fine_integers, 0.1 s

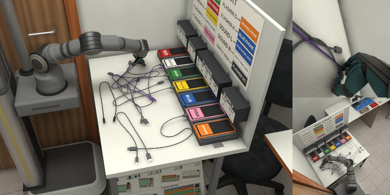R 530 154 800, 35 13 -93, -33 94 0, 12, tips 14 22 91, 14 56 91, 5 36 63. Base. Camera 255 -1233 1760, 16 74 -65, 97 -22 -1
52964,15416,79966,-4679,27213,943,1155,1418,2213,9065,1436,5624,9147,524,3631,6269,0,0,0

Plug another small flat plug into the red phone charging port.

52964,15379,79695,-4704,27223,891,391,1518,2813,8865,1536,5124,8947,524,3631,6169,0,13,0
